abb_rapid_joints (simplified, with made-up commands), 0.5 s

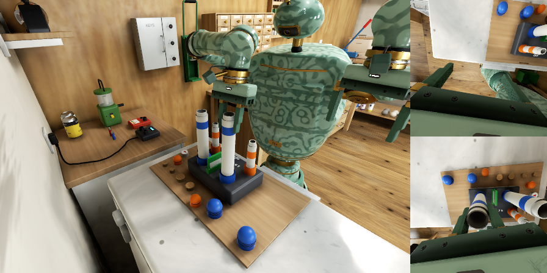R joints 126 8 -98 80 140 -106 104, 522 2 262, 17 0 -98, 0 -100 0, 39. L joints 139 59 -99 112 160 -126 83, 423 279 311, 9 -3 -100, -27 -96 1, 110. Torso joints 285. Camera 940 298 516, -64 -59 -49, -67 74 -4
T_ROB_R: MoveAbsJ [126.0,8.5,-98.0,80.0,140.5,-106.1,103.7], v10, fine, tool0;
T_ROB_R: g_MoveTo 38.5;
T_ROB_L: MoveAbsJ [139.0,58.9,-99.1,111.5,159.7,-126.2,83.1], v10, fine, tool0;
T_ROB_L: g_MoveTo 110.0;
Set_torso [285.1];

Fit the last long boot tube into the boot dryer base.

T_ROB_R: MoveAbsJ [123.6,9.1,-98.7,82.3,137.0,-103.4,104.0], v50, fine, tool0;
T_ROB_R: g_MoveTo 28.5;
